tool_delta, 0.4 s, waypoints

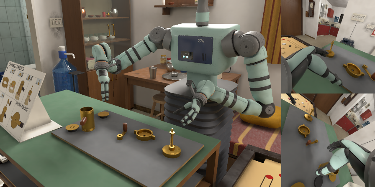R -157 339 968, 0 100 0, 10 0 -100, 72, tips 13 -3 104, 20 82 105, 5 81 105. L 155 408 879, -84 52 -15, -18 0 98, 81, tips 13 10 103, 20 -89 104, 5 -89 105. Base. Camera 494, 0 32 95, 100 1 0

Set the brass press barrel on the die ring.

R418529496500500532501t500500500i500500500m500500500 L500500500t500500500 B500500500
